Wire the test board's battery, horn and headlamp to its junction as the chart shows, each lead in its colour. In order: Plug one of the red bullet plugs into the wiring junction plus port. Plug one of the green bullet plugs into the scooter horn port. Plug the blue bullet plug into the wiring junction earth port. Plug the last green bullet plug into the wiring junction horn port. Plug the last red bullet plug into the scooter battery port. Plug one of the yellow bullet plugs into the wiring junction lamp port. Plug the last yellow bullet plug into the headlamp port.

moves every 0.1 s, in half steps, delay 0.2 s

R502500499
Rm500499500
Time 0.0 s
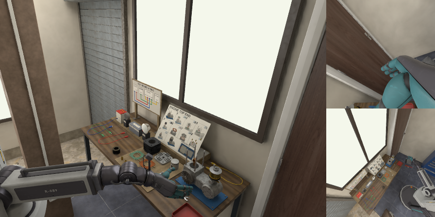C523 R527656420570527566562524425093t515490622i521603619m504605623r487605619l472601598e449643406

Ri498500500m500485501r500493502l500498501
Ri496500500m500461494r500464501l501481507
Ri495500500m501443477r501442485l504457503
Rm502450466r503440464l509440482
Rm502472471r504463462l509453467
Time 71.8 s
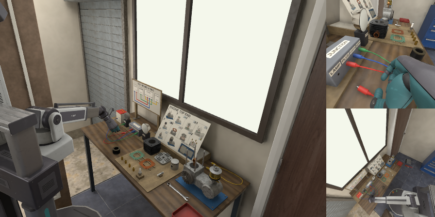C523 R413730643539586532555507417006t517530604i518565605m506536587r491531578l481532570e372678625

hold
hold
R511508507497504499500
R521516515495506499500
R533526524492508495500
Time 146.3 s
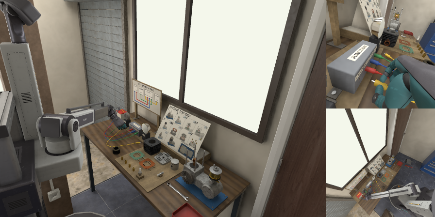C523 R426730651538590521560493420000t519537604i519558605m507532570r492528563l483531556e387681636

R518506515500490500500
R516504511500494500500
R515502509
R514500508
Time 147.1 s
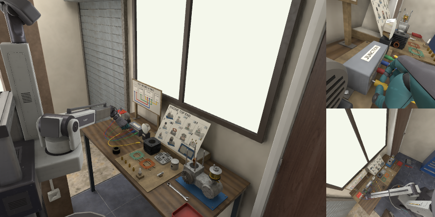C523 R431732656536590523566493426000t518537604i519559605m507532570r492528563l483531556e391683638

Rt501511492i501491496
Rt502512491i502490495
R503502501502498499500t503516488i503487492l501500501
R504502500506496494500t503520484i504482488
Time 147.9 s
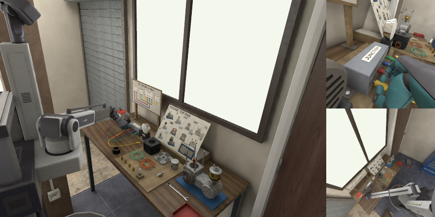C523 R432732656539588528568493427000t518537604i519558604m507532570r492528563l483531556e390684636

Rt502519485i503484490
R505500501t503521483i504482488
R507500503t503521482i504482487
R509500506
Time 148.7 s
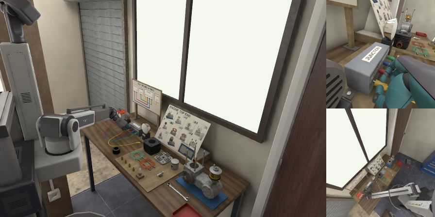C523 R432732656540586530569493428000t518537604i519559605m507532570r492528563l483531556e390685635

R514500512
Rt504519486i505480484
R511502507
hold
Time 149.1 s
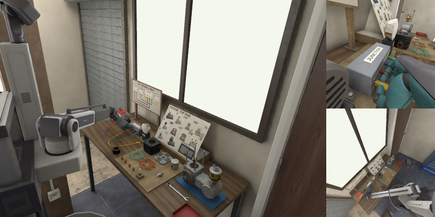C523 R433732657540586530569493428000t517538604i519559605m507532570r492528563l483531556e391685636

hold
hold
R507502503
R503502501
R499502498t503521485i504481486
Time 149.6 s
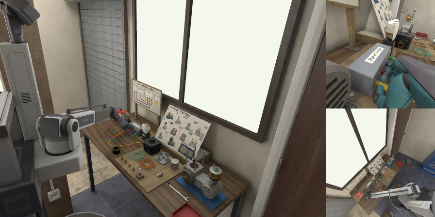C523 R433732658540586530569493428000t517537604i519558604m507532570r492528563l483531556e391685636

R497502495
hold
hold
hold
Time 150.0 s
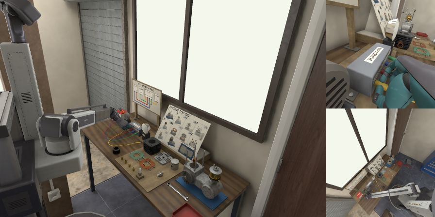C523 R433732657540586530569493428000t518537605i519558604m507532570r492528563l483531556e391685636

R499500498t501512493i502490494
R497500499t500500499i500499500r500500501l500500501
R497500502t500499500i499500500r500500499l501500500
R497500502t500498500i497501500r500500499l501500500
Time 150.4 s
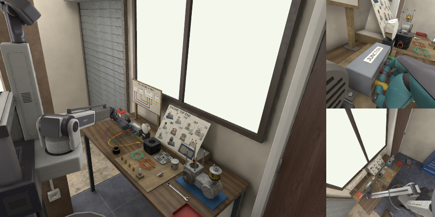C523 R433732657540586530569493428000t519537605i521558604m507532570r492528563l483531556e391685636

R495488499i499501500r500500499l500500499
R494474490500502500500t500498500
R501464467501508502500t500495501i498504500m500500501r500500501l500500501
R509462441500518504500t499494501i498506501m500501508r499501506l500500506
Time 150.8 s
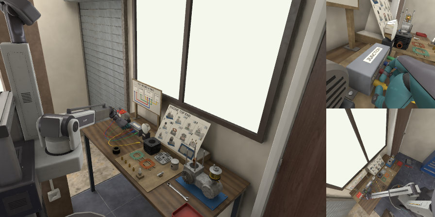C523 R432731657540586530569493428000t519535605i520560605m507532570r493528563l483531556e390684636

R522474414501528506500t499496500m500502509l500501510
R535488399504536507500t499499498m500503510r499502510l500500506
R539502392505540509500m499503509l500500506
R539510392506542510500t500500499m499502507r499502506l500500505
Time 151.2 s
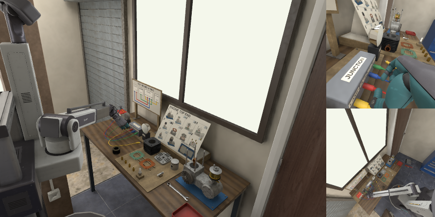C523 R434724643542587525557496418004t518530605i518565605m507533578r492529570l482531562e392677628

R539518392505540509500m500501503r500501504l500502506
R537524395505538509500m500501502l500501502
R531522416504532507500l500501502
R523516442502522503500l500501502
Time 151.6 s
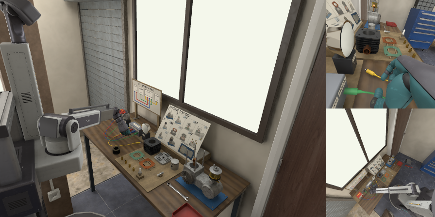C523 R442727620542589518532504405005t518530604i518566606m506536585r491531578l482532569e403675614

R513508471501512502500
R505502490m500500501
hold
hold
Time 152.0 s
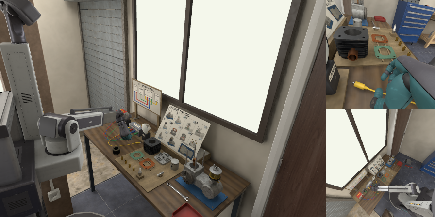C523 R446730609542589514519507402006t518530604i518566606m506536586r492531578l482532570e410677606

R515508502496494498500
R529516506495488496500
R543524509493484493500
R550530509492480491500
R546534510492482491500
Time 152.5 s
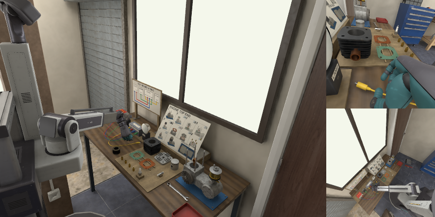C523 R449731610543589514523504403006t518530604i518566606m506536587r492531578l482532570e412679606

R536534509495486491500
R522530505
R510526501
R503518498500498500500
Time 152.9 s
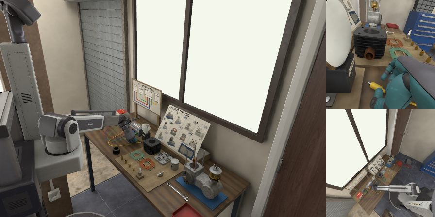C523 R458738612547587515534497406006t518530604i518566606m506536587r492531578l482532570e416688607

R502510499
hold
hold
hold
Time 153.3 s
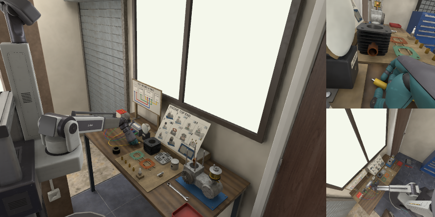C523 R459742612547587515536497407006t518530604i518566606m506536587r492531578l482532570e416692607

R503502501
R503504501
R502504499
R502500499i500500499
hold
Ri499500500
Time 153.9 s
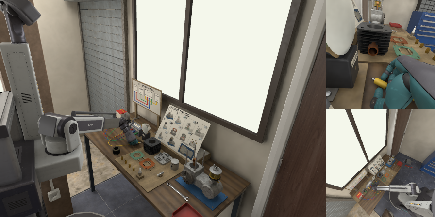C523 R459743613547587515536497407006t518530604i518565605m506536587r492531578l482532570e416692607

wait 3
Rt499502500i500498499
Rt500505500i501495499
hold
Ri501496499
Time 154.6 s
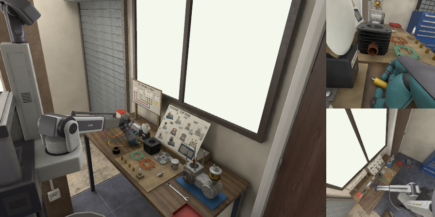C523 R459743612547587515536497407005t518530604i518565605m506536587r492531578l482532570e416692607

Ri501496499
Rt500498500i500499500
Rt500500499i500497499m500499497r500499497l501499498
Rt500502498i500497498m500498496r500499496l501499496
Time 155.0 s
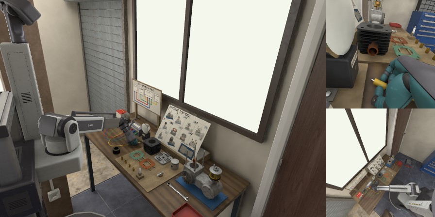C523 R459743613547587515536497407000t518534604i519561604m506536587r492531578l482532570e416692607

Rt500505498i501495498m500498496r500499496l502499496
Rt500505498m500498496r500499496l502499496
Rm500498496r500499496l501500496
Ri500495498m500499496r500499496l501499496
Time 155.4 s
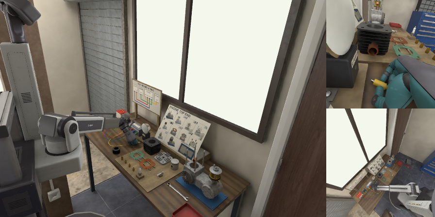C523 R459743613547587515536497407000t518535603i519559604m506534583r492530575l483531567e416692607

Rt500502499i500496498m500499496r500499496l501499496
Rm500499496r500499496l500500497
Rm500500497r500500497l500501499
Rl500501501
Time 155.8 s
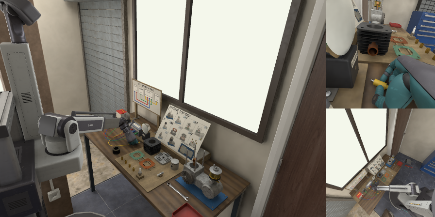C523 R459743613547587515536497407000t518536603i519559604m506533578r492529571l484530562e416692607

R502498499t500501499i501496498
R502490499
R502476499
R503458501
R503450501
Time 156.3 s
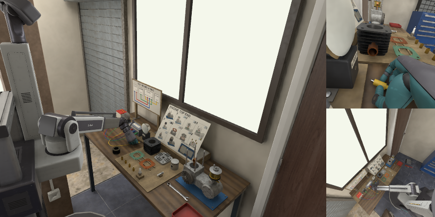C523 R459742612547587515536497407000t518536604i519559604m507533576r492529569l483531560e416691607

R502468499
hold
hold
hold
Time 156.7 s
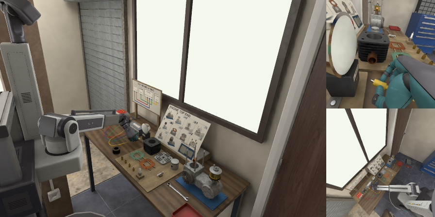C523 R459733613547587515536497407000t518536604i519559604m506533576r492529569l483531560e416684607

hold
R503498498500492500500t500502498m500501501r500501499l500500502
R504496495501484502500t500504498i501494496m500500499r500500497l501500500
R505492492503474501500m500500497r500500496l501500498
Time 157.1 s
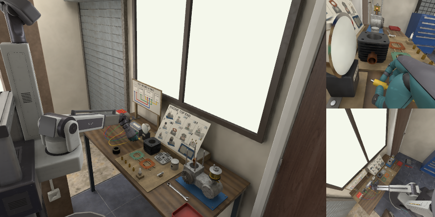C523 R459734613547587515536497407000t518536604i519559604m506533576r492529569l483531560e416684607

R506490491503468501500m500499496
R506490491503464501500t501505497i501493496m500500496r500500496l500500498
R507490493502464503500t501506497i501492496
R506492494501472502500t501507496i502491495r499500497
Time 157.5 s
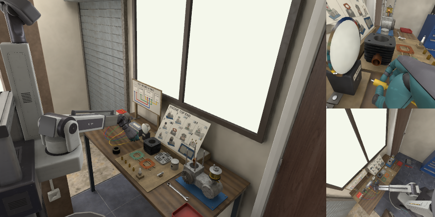C523 R459732612542587525554498416000t518536604i519559604m507533573r492529566l483531558e414682599

R504494495501480502500t501508496m500500499
Rt501508495l501500500
Rr500500498
R503500501502500499500t501509495i501491495
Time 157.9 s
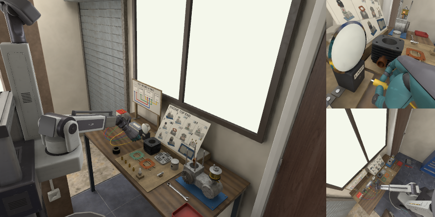C523 R460731611536587533569500427000t518536604i520558604m507533571r492529565l483531557e414680590

hold
Rt501509494i502490494
hold
Rt501510494
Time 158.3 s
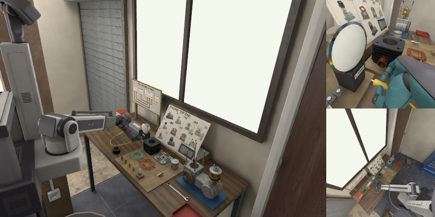C523 R460731611536587534569500428000t518536604i519558604m507533570r492529564l483531557e414680589

R503500498
hold
R503502498
hold
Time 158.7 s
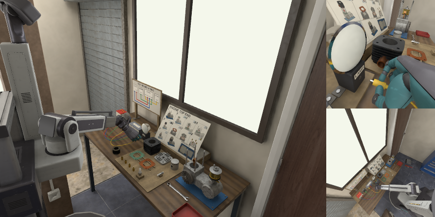C523 R460731611536587534569500428000t518536604i522558604m507533570r492529564l483531557e414680589

hold
hold
R507502503498502501500
R511504507498504501500t502510492
R514506512499506503500
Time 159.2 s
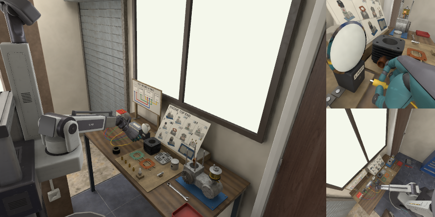C523 R460731611536587534569500428000t518536604i522558604m507533570r492529564l483531557e414680589

R517508516499508503500
R516506514
R514502512498502501500
R512500509
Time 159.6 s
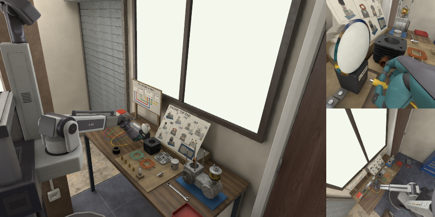C523 R462732613536588532566500425000t519536604i522558604m507533570r492529564l483531557e417681594

R511500507
R510500505
R508500505
Rt503511492i499490494
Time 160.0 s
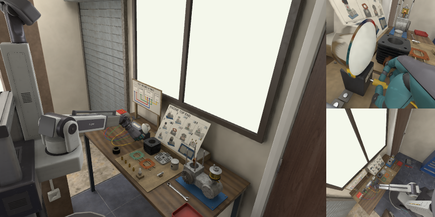C523 R465733615536588531565500424000t519536604i522558604m507533570r492529564l483531557e419681597

Rt503512492
hold
hold
R504500500499498503500t503514490i501488493
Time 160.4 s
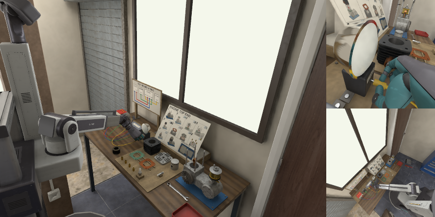C523 R465732616536588531565500424000t518536604i521558603m507533570r492529564l483531557e419681597

R506500499499496503500t504519486i503484489
Rt504519485
Rt503521484i503482488
R504500500498500501500i504483489
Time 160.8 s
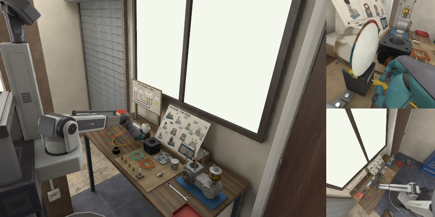C523 R465732616535588531566500425000t519536604i520558603m507533570r492529564l483531557e420681597

hold
R507500503
R508500505
R508500502
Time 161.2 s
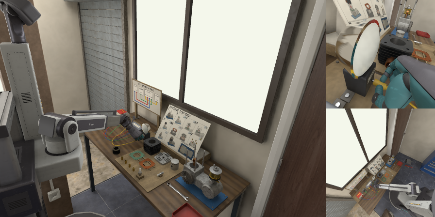C523 R466733616534589531567500425000t519536605i519557603m507533570r492529564l483531557e420681597

R507500500
hold
hold
R508500502498500504500
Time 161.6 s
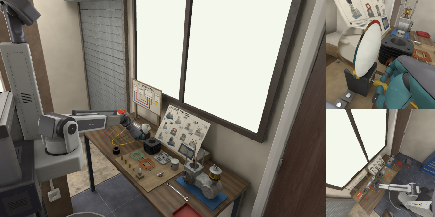C523 R466732616534589531567500425000t518537605i519557603m507533570r492529564l483531557e421681597

R509498504496500505500
R510498505496500505500t505521482
R513500506
R514502508
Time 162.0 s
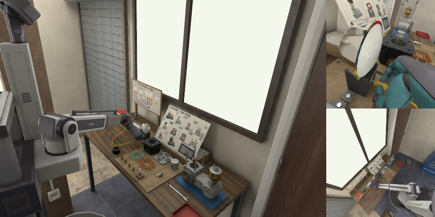C523 R466732617533590529567500426000t518537605i519557603m507533570r492529564l483531557e421680598

R514502508
R514502508
hold
R509500504
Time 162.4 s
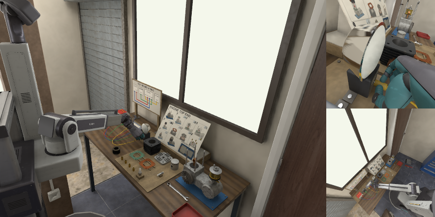C523 R467732617532590529567500426000t519537605i519557603m507533570r492529564l483531557e423680599

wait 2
R505500501
R503500498
R500500496t503522481i504483489
R499500494
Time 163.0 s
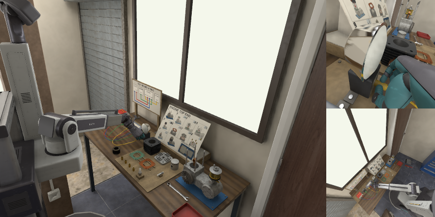C523 R467732618532590529567500426000t519537605i519557604m507533570r492529564l483531557e423680599

R499500494
hold
hold
R502498499500500500500t500522480i503484490
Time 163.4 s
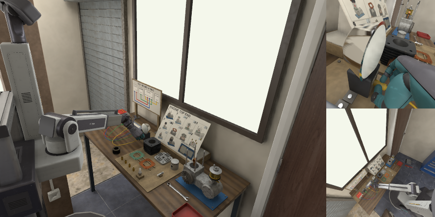C523 R467732617532590529567500426000t521536605i519557604m507533570r492529564l483531557e422680599

hold
hold
hold
R502500499
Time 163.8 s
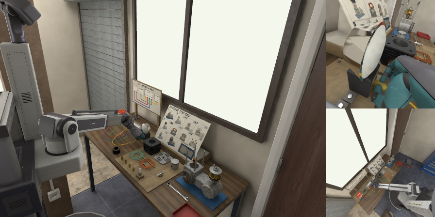C523 R467732617532590529567500426000t521537605i520557604m507533570r492529564l483531557e422680599

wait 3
Rt500517486i502488493r500500499
Rt500505496i500496498l501500500
Rt500499500i500501500r499500500l499500500
Rr499500500l500500501
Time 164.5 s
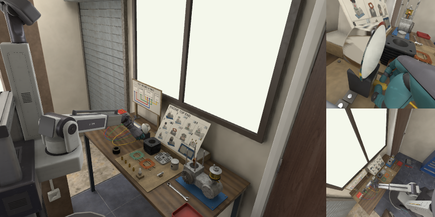C523 R467732617532590529567500426000t521537605i519557604m507533570r492529564l483531557e422680599

Rt500499500i500501500r500501500l500500501
Rt500499499i500501500r501500500l501500500
Rt500496501i500503501
Rt499493500i500508501m500500503r500500503l500500502
Rt498495500i499507501m500502509r499501506l500500508
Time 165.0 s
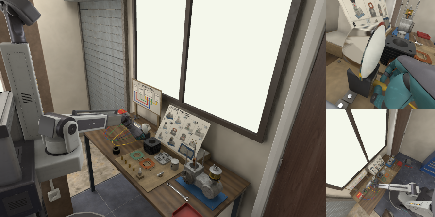C523 R467732617532590529567500426000t521535605i519559604m507533570r492529565l482531557e422680599

Rt498498498i499504500l500500506
Ri499500500m500503509l500501508
Rt499501499m500502507r500501503
R502496499m500501506r500501503
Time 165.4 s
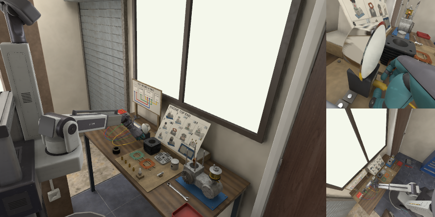C523 R467732617532590529567500426006t519529605i519566606m507534576r492529569l482531561e422680599

R496484493m500501504r499501503l500502504
R492470486r499501503l500501502
R488450477502502499500m499500502l500501502
R488434470502504499500r500500502
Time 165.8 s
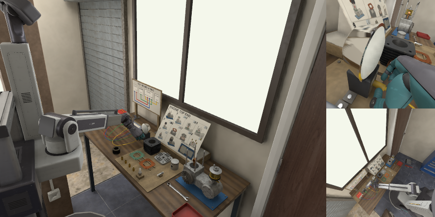C523 R467731617532590529567500426006t518530604i518566606m507536585r492531574l482532567e422679598

R491422459503506498500m500500501l501500502
R494418452502506496500
R496416447502506496500
R496416447502508496500
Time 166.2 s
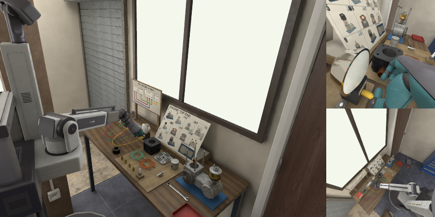C523 R464720612533590529566500425006t518530604i518566606m506536587r491531577l481532569e419668592

R496416447504508495500
R495420449503508493500
R497436460
R499456472501504497500
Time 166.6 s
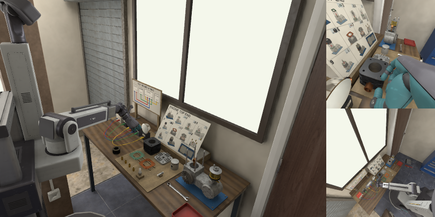C523 R462700599537588530561501421006t518530604i518566606m507536587r491531578l482532570e416653581

R502480487
R502494496
hold
hold
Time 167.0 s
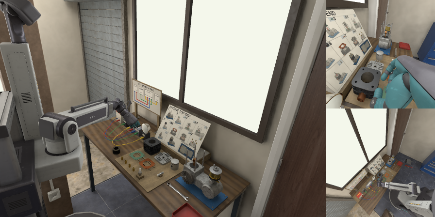C523 R462690593540587529559500419006t518530604i518566606m507536587r491531578l482532570e414645575

hold
hold
hold
hold
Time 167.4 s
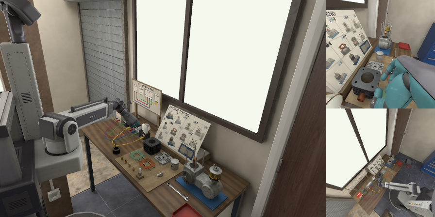C523 R462690593540587529559500419006t518530604i518566606m507536587r491531578l482532570e414645575

hold
hold
hold
hold
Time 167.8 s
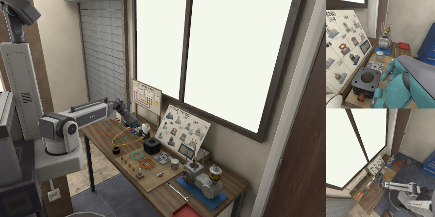C523 R462690593540587529559500419006t518530604i518566606m507536587r491531578l482532570e414645575

done
